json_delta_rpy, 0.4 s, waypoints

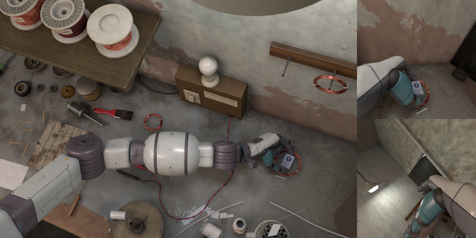R 610 -64 791, -10 98 -17, 97 13 21, 119, tips 21 -14 152, 30 130 154, 6 130 155. L 845 566 24, 61 -35 -71, -50 -86 -1, 30, tips 24 -23 153, 22 -91 154, 9 -56 78. Camera 669 187 1417, -13 37 -92, 99 0 -14

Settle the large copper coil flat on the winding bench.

{"right": {"position": {"x": -0.2, "y": -0.1, "z": 0.1}}, "left": {"position": {"x": -12.8, "y": -6.7, "z": 55.6}, "grip": 0.27, "thumb": {"thumb_x": -2.1, "thumb_y": 1.4, "thumb_z": 0.0}, "index": {"index_x": -0.2, "index_y": -2.7, "index_z": 0.1}, "middle": {"middle_x": 0.0, "middle_y": 2.2, "middle_z": 9.5}}}
